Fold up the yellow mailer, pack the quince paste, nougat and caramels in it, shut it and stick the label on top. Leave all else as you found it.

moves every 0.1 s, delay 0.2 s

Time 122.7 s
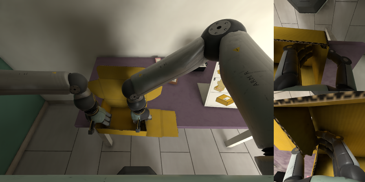C552 R508662323514598510401514506000t500493641i523498642m500505644r477502644e554544321 L453661316501600504400501506032t500522644i523472646m500472647r477473647e389560303 E500552

L498500499t500490497i500503499m500505499r500504499
L497500499t500481493i500509498m500510498r500510498
L497500500t500474488i500514496m500514496r500514496
L498499500t500479490m500513496r500513496
L497499500501500500500t500478490i500515496m500516495r500515496
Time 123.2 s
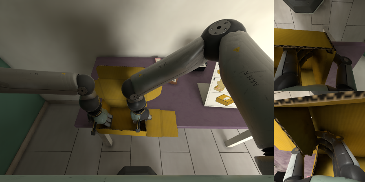C552 R507662323514598510401513506000t500493641i523498642m500505644r477502644e554544321 L452662316497600503400497505026t500519643i523475646m500475646r477475646e389560303 E500552

L498499500501500498500t500480491m500514496
L499498500500500495500i500512497r500512497
L499497500500501492500t500483492i500510498m500511497r500511497
L500497500500501490500t500484493i500508499m500509498r500509498
L501498500499500489500i500507498m500508498r500508498e478500478
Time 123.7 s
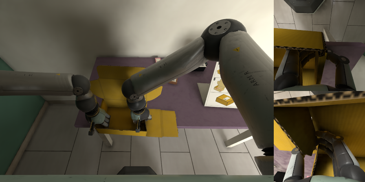C552 R508662323514598510401514506000t500493641i523498642m500505644r477502644e554544321 L450662316503600503400502505005t500509640i523486643m500486644r477486644e382561298 E500552

L500498500499500489500t500485494i500509497m500509498r500509497
L500498500500501490500i500509497m500509497r500510497
L500498499500501492500t500485493i500510496
L501498500500500494500t500485493i500512496m500511496r500511496
L501498500500500496500i500512495r500512495
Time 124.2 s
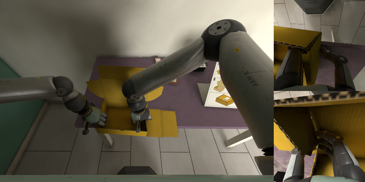C552 R508662323514598510401514506000t500493641i523498642m500504644r477502644e554544321 L450662316522598502403521507004t500507641i523486645m500486645r477486645e373561287 E500552

Lt500485493i500513495m500512496
L501499499
hold
hold
R502506498t500513494i500496499m500493498r500494498 L501500499
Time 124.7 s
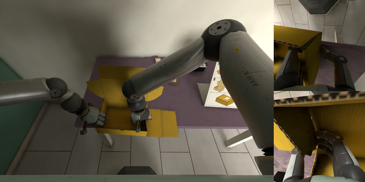C552 R508662323514598510401513506000t500493641i523498642m500505644r477502644e554544321 L450662316526597502404526507003t500508641i523486645m500487646r477486646e371562285 E500552

R502505498t500504498i500499499m500497499r500498499 L501501499
R502504498t500499500i500501500m500500501r500501500 L501501499
R502502499m500501500 L501501500t500485493i500514493
R502501498i500501500r500501500
R502499498t500499500i500501500m500502500r500501500
Rt500497500i500504500m500504500r500503500 L501499499
